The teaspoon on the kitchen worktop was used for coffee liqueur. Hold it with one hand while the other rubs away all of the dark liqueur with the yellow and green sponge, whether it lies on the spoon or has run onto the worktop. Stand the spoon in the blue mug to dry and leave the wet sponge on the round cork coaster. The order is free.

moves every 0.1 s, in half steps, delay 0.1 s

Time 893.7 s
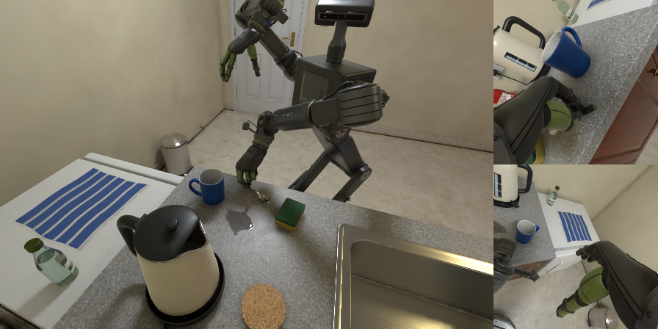C538 R495556444500600500409500459096t515488623i521606624m504606625r487607622l472604602e501522529 L499634395507598483574507567000t515457623i523446625m507445624r490457557l478459552e563552372

hold
hold
hold
hold
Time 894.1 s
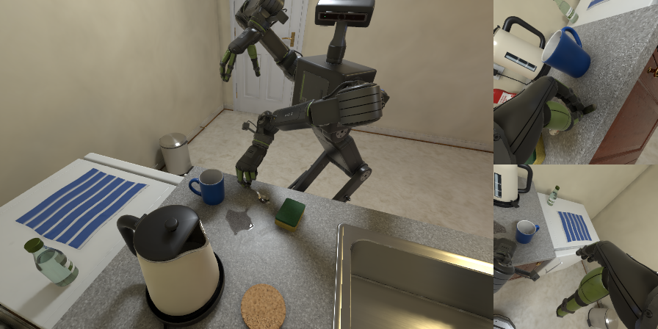C538 R495556445500600500409500459096t515488623i521606624m504606625r487607622l472604602e501522529 L499634395507598482574507567000t515457623i523446625m507445624r490457557l478459552e563552372

hold
Rr500497501
Ri501500500m501500500r500476499l501488505
Ri502500500m502500500r501442481l505457504
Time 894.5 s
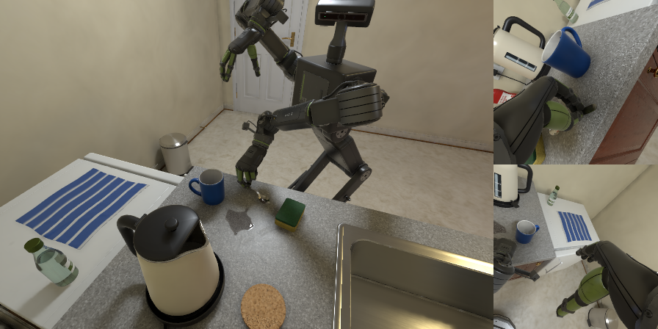C538 R495556444500600500409500459096t515488623i521606624m504606625r487604622l472604602e501522529 L499634395507598482574507567000t515457623i523446625m507445624r490457557l478459552e563552372

Ri502500500r502440455l507438480
Rr503463450l505451456
Rl503478458
Rl501498478
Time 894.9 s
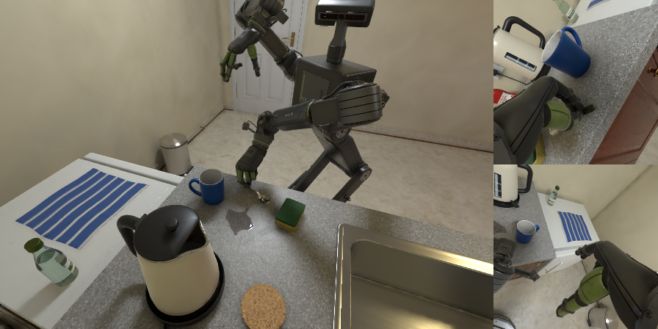C538 R495556444500600500409500459096t515488623i523606624m506606625r490540575l479538575e501522529 L499634395507598482574507567000t515457623i523446625m507445624r490457557l478459552e563552372

Rl500501492
Rt500508501i500489501m500492500r500500496l500501496 Lt501499500i500499500m500501500
Rt500512501i500485501m500488500 Lt500515503i502484503m500486503r500501502l501500501
Rt500513501i501487500m500488500 Lt500538503i502463503m501465503r500501504l501502505
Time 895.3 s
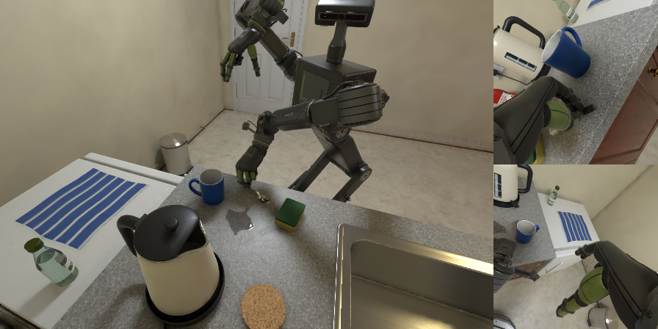C538 R495556444500600500409500459093t515492624i523598626m506602625r490540568l479539560e501522529 L499633395507598482574507567000t515458623i523445625m507445625r490457557l478459552e563552372

Rt500512500i501489500m500488500 L501500503t500548501i500458501m500454500r500502507l500501504
Rt500513500i500488500m500488500 Lt500540497i499469498l500501503
Rt500513500i500488500m500488500 L501498503t501524495i499484496m499483497r500501505l500500502
Rt500512500i500488500m501488500 Lt500509498r500500502
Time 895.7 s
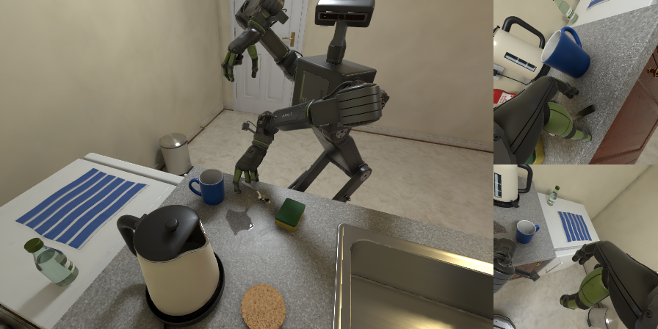C538 R495556444500600500409500459060t515509624i524582625m506586625r490540566l479539560e501522529 L499634395507598482574507567092t515506625i524401626m507399626r490460564l479460556e563552373

Rt500511500i500488500m501488500 Lt500502500i500497499l500500502
Rt500509500i500495500m500488500 Lm500499500
Rt500508500i500495500m500495500
Rt500503500m500495500 Ll500500501
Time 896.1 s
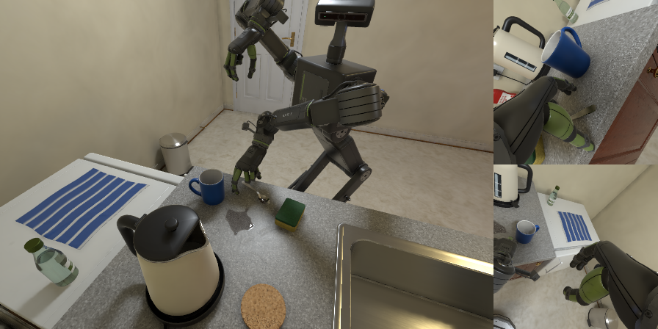C538 R495556444500600500409500459036t515520624i524570625m507573625r490540566l479539560e501522529 L499634395507598482574507567096t515511623i524396625m506396625r490460566l478460558e563552373

Rt500503500
Rt500504499i500497499m500496499r500501499l500500499
Rt500501500i500499500m500499500r500501500
Ll501501500
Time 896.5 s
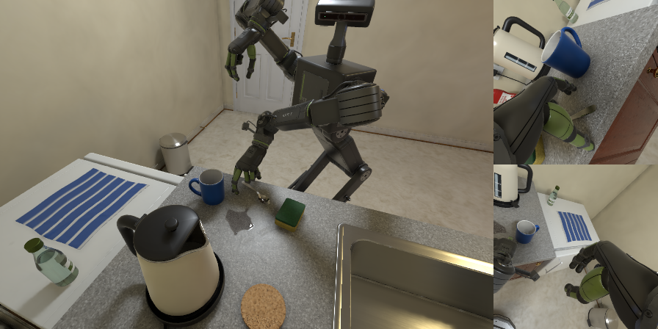C538 R495556444500600500409500459026t515526624i524567625m506567625r490540566l478539559e501522529 L499634395507598482574507567096t515511623i524396625m506396625r490460566l478460559e563552373

Rt500499500i500501500
Rl501500501 L502492501500502500500
L504474498500504500500
R501502498 L508456491500510500500
